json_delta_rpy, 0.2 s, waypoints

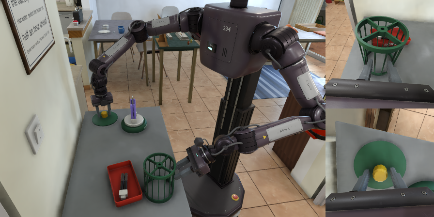R 561 -382 36, 0 0 -100, -99 14 0, 50. L 499 215 94, 75 -34 -57, -42 -91 0, 34. Base. Camera 864 635 746, -48 -68 -55, -83 56 3

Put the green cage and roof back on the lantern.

{"right": {"position": {"x": -0.3, "y": 0.2, "z": -2.4}, "rotation": {"roll": 0.0, "pitch": -0.1, "yaw": 0.0}}, "left": {"position": {"x": 7.6, "y": -3.0, "z": -3.0}}}
